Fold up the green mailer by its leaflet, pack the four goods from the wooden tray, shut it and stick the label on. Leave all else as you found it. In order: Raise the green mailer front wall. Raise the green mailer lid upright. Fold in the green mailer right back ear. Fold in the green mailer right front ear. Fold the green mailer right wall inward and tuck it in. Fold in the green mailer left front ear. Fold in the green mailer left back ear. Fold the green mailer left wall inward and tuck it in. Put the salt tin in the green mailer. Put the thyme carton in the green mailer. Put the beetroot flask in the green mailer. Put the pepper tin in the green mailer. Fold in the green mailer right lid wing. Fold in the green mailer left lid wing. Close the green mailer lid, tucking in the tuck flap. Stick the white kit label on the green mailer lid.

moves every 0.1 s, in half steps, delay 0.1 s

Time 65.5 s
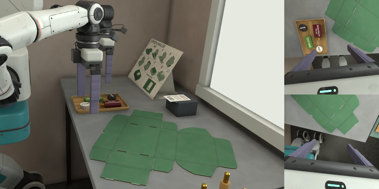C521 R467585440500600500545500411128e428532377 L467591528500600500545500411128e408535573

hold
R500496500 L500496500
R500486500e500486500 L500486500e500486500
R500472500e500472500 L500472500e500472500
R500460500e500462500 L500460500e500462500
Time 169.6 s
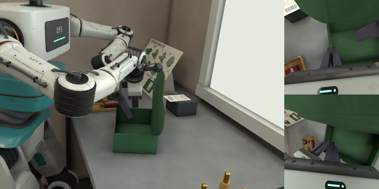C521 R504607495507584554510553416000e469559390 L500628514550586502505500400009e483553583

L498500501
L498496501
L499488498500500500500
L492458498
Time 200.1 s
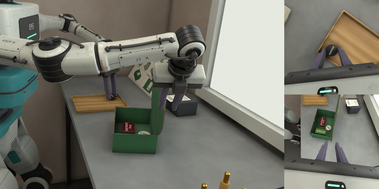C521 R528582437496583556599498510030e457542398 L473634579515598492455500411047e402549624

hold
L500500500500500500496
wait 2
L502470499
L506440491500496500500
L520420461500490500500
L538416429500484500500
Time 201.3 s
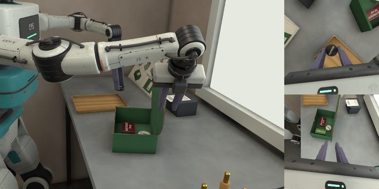C521 R528582437496583556599498510030e457541398 L486612557516599496471500404047e420545616

L565484378499478498500
L565490378499480498500
L565498378499480498500
L566502380499480498500e571494380
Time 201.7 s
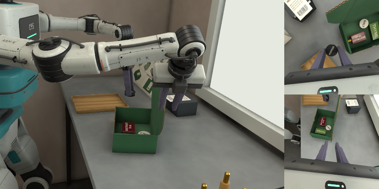C521 R528582437496583556599498510030e457541398 L501609527516599499489500401047e447545589

L566510380499478498500
L563520387500480496500
L547546414500486496500
L531570448499490498500
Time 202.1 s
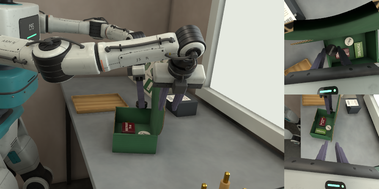C521 R528582437496583556599498510030e457542398 L512612505517599501502501400047e455545567

L515584479
L505584497
L501564502e494526502
L501538502
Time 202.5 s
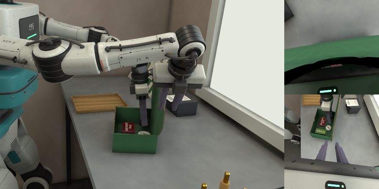C521 R528582437496583556599498510030e457541398 L515630501517599501506500400047e456555557

L500522500
L498520501500500500511
L500512500
L500504500
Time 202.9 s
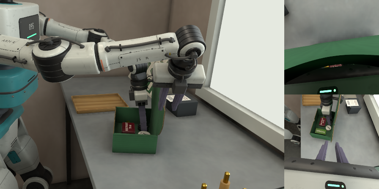C521 R528582437496583556599498510030e457541398 L515634501517599501506500400047e456556557

hold
hold
hold
L501496502
L500474500
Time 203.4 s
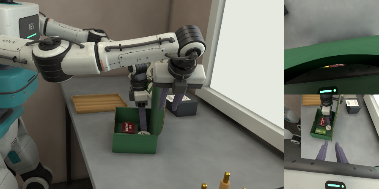C521 R528582437496583556599498510030e457541398 L515634501517599501506500400058e456557557

L500446500
L500418500
L495402503499506498496
L473410517496528493500e492458569
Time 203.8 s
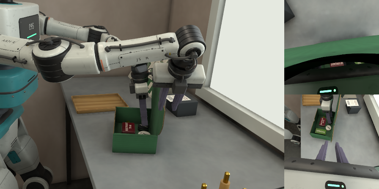C521 R528582437496583556599498510030e457541398 L515621501518598501505500400058e456549560

L448426533491552489500e475466615
Re498498497 L445434556487564487496
L453436572486570485500
L471434582486572485496
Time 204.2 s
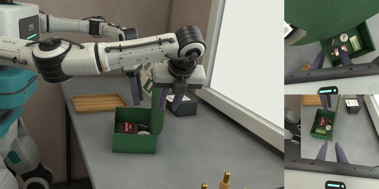C521 R528582437496583556599498510030e457541398 L507606508523597488473495404050e452544579

L484438588488572484500
L504432585488572484496
L518428581488572484500
L539432565488570484496
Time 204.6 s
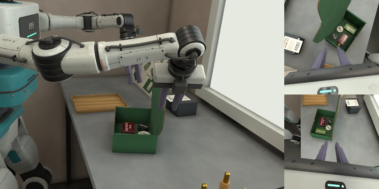C521 R528582437496583556599498510030e457541398 L503591526523591466427493432042e437543602

L559442548489568486500
L566468527490562488496
L566502508491554486500
L554522496493542488496
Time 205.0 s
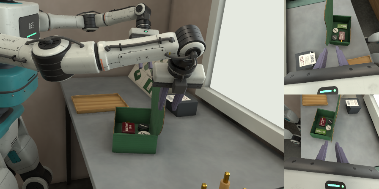C521 R528582437496583556599498510030e457541398 L514579537510585448403497476034e441542598

L528516496497522492500
L508506497
hold
hold
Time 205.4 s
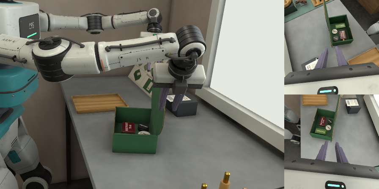C521 R528582437496583556599498510030e457541398 L521582536504583444400502496030e447543589

hold
R498522515 L502524485
R496544531 L502546470
R497556537 L504556465
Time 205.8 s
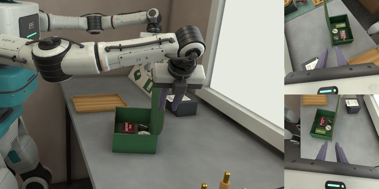C521 R528583438496583556599498510030e457542397 L521583535504583444400502495030e447543589

R498552534 L504552465
R495544529500498500500 L500544469
R495532522500498500470 L498532478500500500470
R496518512 L498516489
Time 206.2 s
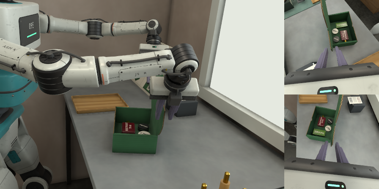C521 R527595446495583556599499511030e457550398 L522595527504583444400502495030e448550586

L498506497
R497500499
R497498499500504500500 L497500499500496500500
R490500499500522500500e472508449 L490500499500480500500e479502537
